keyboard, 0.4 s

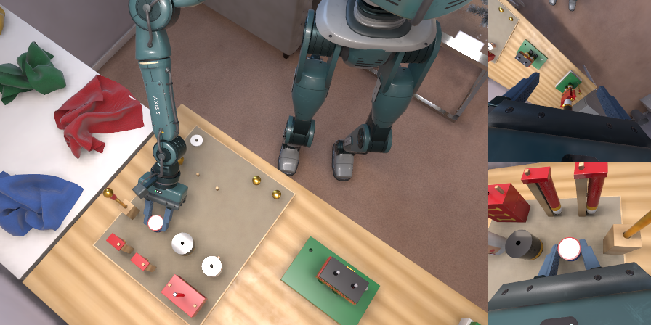R -224 971 190, -25 71 -66, -94 0 35, 38. L 486 452 123, 0 100 0, 99 0 -10, 110. Base. Camera 1767, 0 94 34, 100 0 0

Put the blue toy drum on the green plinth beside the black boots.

R> d17 r38 s1 x10
